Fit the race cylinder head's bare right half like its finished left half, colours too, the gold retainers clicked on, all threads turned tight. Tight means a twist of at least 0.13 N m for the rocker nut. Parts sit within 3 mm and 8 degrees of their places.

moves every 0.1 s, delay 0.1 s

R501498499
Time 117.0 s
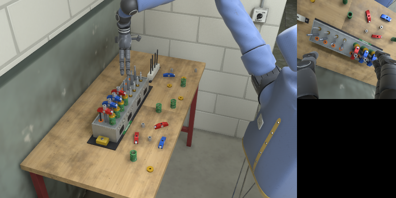C537 R470711615500600500501500400152t500408677i515590678m485590678e579603631

hold
R502499499
Re496501502
Re495499503
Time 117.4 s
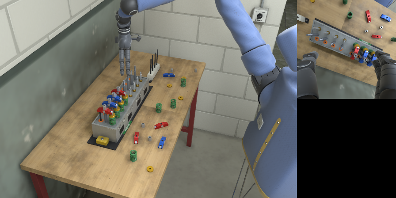C537 R470711616500600500501500400152t500408677i515590678m485590678e579603631

Re495498503
Re495498504
Re494497504
Re494496505
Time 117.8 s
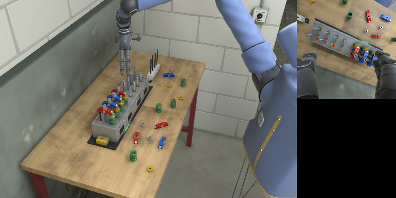C537 R470711616500600500501500400152t500408677i515590678m485590678e579601633

Re494495505
R501499498e494494505
Re493493506
Re493493506
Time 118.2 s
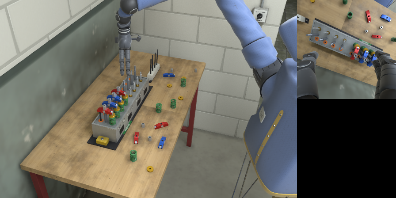C537 R470711616500600500501500400152t500408677i515590678m485590678e577598634

Re493493506
Re493493506
Re493492506
Re493492506
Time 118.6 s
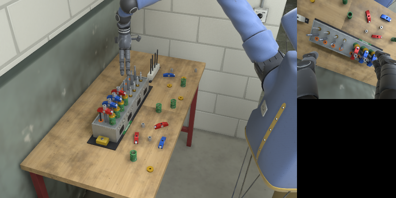C537 R470711616500600500501500400152t500408677i515590678m485590678e575593636

Re493492505
Re493492505
Re493492505
Re493493505
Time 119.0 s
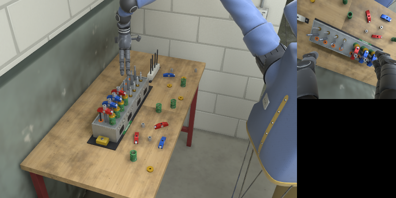C537 R470711615500600500501500400152t500408677i515590678m485590678e573588638

Re493493505
Re492492504
Re492492504
Re492492504
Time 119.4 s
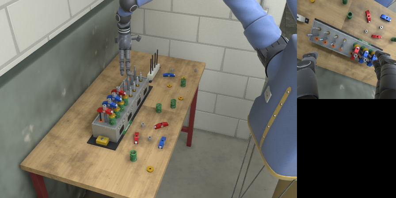C537 R470711616500600500501500400152t500408677i515590678m485590678e571584640

Re492492504
Re492492504
Re492492504
Re492491503
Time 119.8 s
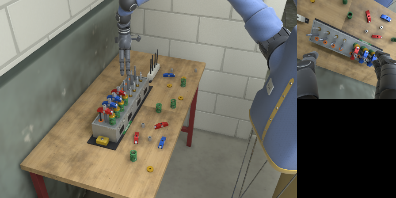C537 R470711615500600500501500400152t500408677i515590678m485590678e568579641

R502498499e492492503
Re493494503
Re493495502
Re494497501
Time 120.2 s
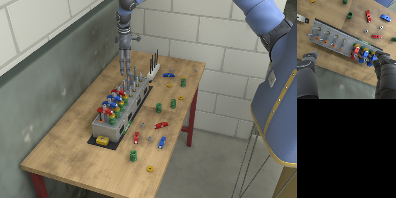C537 R470711616500600500501500400152t500408677i515590678m485590678e566574642

Re495497501
Re495498501
hold
R501497498e496500501
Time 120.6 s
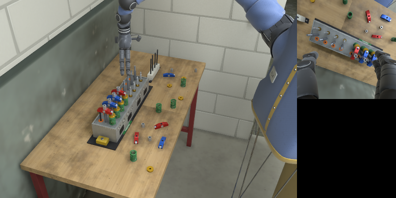C537 R470711616500600500501500400152t500408677i515590678m485590678e564572643

hold
hold
hold
hold
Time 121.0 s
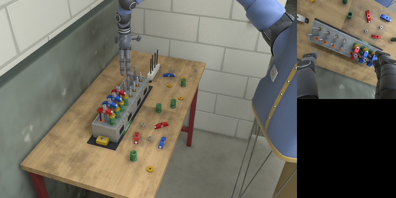C537 R470711615500600500501500400152t500408677i515590678m485590678e564571643

hold
R502498499
B500499494
B499496481
B498492465
B498489451
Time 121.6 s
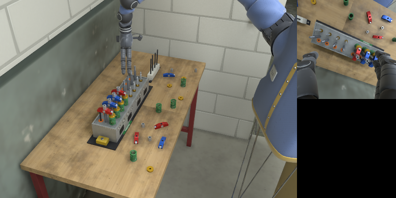C537 R472711618500600501500501400152t500408677i515590678m485590678e568571646

B497487440
B497486433
B497486432
B497486435
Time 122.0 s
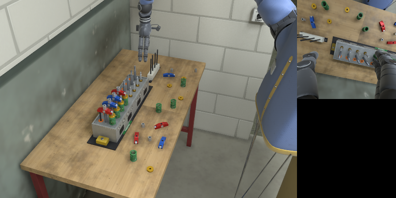C537 R501711656500600500482500402152t500408677i515590678m485590678e598571665

B497488444
B497491454
B498493468
B499497485
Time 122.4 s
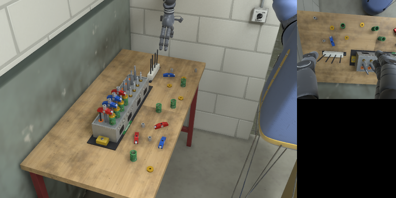C537 R534711685500600500465500406152t500408677i515590678m485590678e631571677

hold
hold
hold
hold
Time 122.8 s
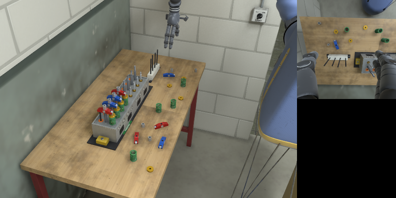C537 R539711689500600500463500407152t500408677i515590678m485590678e636571678

hold
hold
hold
R501497499
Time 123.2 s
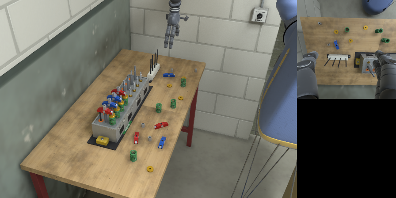C537 R539711689500600500463500407152t500408677i515590678m485590678e636571678

R502497500
R505496502501501501500
R506495503501502501500
R508495505
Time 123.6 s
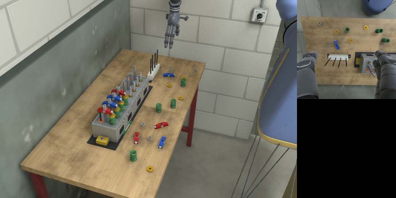C537 R540710690499600501462501407152t500408677i515590678m485590678e638571679

R508495506500502500500
R509494506501502501500
R510493507501502501500
R512493507501503501500e510500502
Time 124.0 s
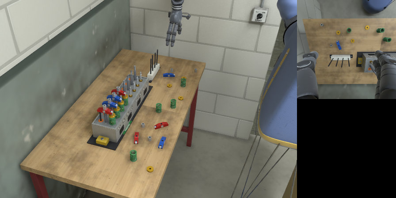C537 R543708693498600501460501408152t500408677i515590678m485590678e642571680

R513493508501503501500
R514493508501503501500
R515494509501503501500
R515493509501503501500
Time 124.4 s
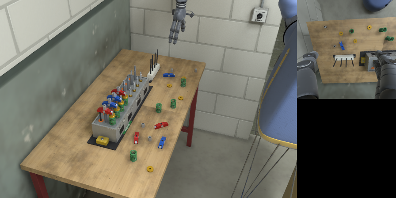C537 R548706697497600503456501410152t500408677i515590678m485590678e649570681

R517494509500504501500e515502503
R517494509500504501500
R517494509501504501500
R519495509501504501500
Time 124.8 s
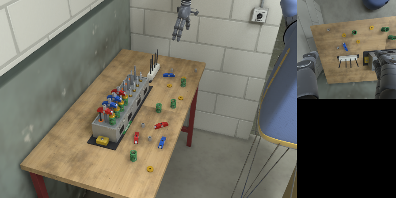C537 R555704702495600503451500413152t500408677i515590678m485590678e658570682

R519495508500504502500
R520496507500504502500e522505503
R520497507500504501500e520504502
R520498506500504501500
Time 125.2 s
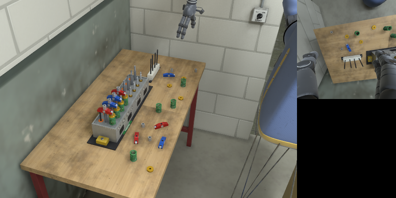C537 R563703706492600504446499416152t500408677i515590678m485590678e669572683

R520499505500505502500
R519500503500504502500
R520501502499504502500
R519502501499504502500e521513503
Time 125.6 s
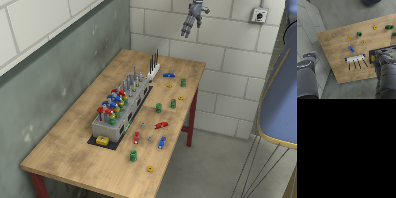C537 R571703708490599504441497420152t500408677i515590678m485590678e680577684

R518504500499504502500
R516505498499504502500
R515506496498504502500
R514507495498503502500
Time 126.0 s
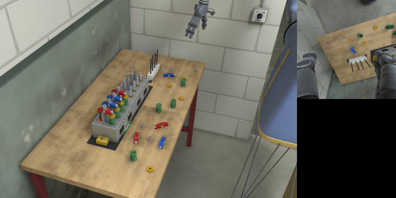C537 R579706709486599503436493423152t500408677i515590678m485590678e692583685

R513508494498503502500
R511509492498503502500
R509509490498502502500
R508510489498502502500e516526504
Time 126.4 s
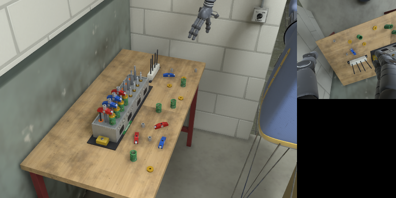C537 R584710707483599500433489427152t500408677i515590678m485590678e701591686

R506510487498502502500e514531505
R504511486497502502500e513532505
R501511485497501503500e511527503
R499511483497501503500e510529503
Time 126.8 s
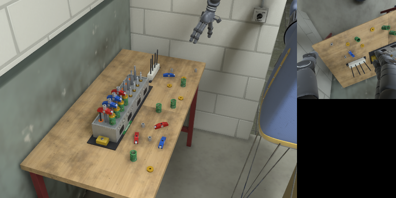C537 R586714702480598498431484429152t500408677i515590678m485590678e708602688

R498511481497500502500e508531504
R496510480498500502500e505531504
R493510479498500503500e504530503
R491510478497499503500e501529503
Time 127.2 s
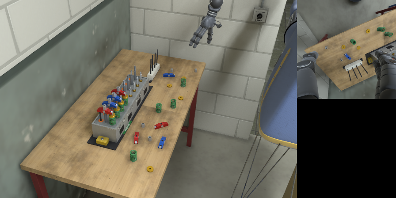C537 R585720694476597493431478431152t500408677i515590678m485590678e711614689

R490509477497499503500e501530503
R489508476497499503500e499531503
R487506475498498503500
R486506473498498503500
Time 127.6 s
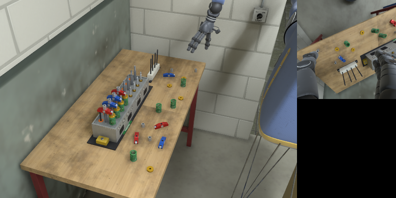C537 R580725685471595489433472431152t500408677i515590678m485590678e712627690

R485506473498498502500
R484503474498497502500
R484503473498497503500
R483502473498497503500e491518502
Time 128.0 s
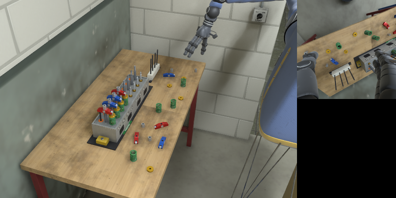C537 R573728674468594485437468429152t500408677i515590678m485590678e708640691

R483500473498497503500e489517502
R481498470498496503500e486519502
R482497471499496503500e484515502
R483498473499496503500e486512502
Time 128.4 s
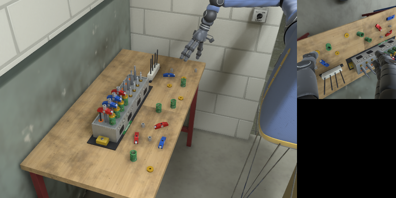C537 R565729663465592481442463427152t500408677i515590678m485590678e702649692

R483497473499496503500e485515501
R485495474499496502500e485513501
R485495474500496502500e484509502
R485495475500497503500e485509501
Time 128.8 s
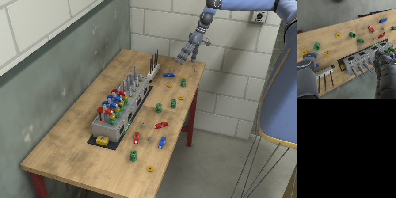C537 R557728652463590478448460424152t500408677i515590678m485590678e694656693

R485494476500497503500e485511500
R487494476500496502500e484509500
R487494477500496502500e485506501
R487493478500496502500e486504501
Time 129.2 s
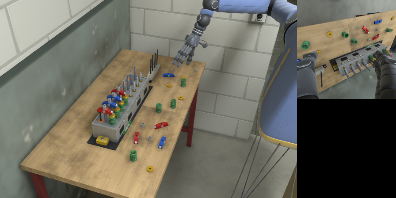C537 R551726643461589477453459422152t500408677i515590678m485590678e685661694

R489493480501496502500e488504501
R490492480501497502500e486504500
R491493480500497502500e488504500
R491493482500497502500e489502500
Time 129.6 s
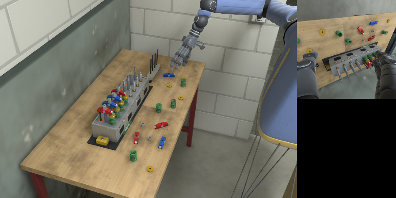C537 R545724634460588475459458419152t500408677i515590678m485590678e678663694

R492494484501497502500e491502500
R493493485501497502500e489501499
R493494485e491500500
R494494486500498501500
